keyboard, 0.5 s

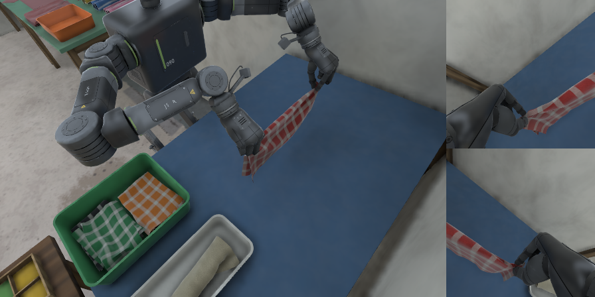R 13 552 417, 0 100 -1, 71 -1 -70, 0, tips 14 33 125, 17 47 124, 6 44 65, -10 42 57, -21 41 52. L 249 552 659, 1 100 0, -71 0 70, 0, tips 14 -35 124, 17 -49 125, 6 -44 65, -10 -42 58, -22 -41 53. Base. Camera 740, -9 79 61, 99 12 0

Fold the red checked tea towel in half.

R> a56 f3 w16 q1 L> a62 f2 w21 q1 thumb 0 1 1 index 0 -1 0
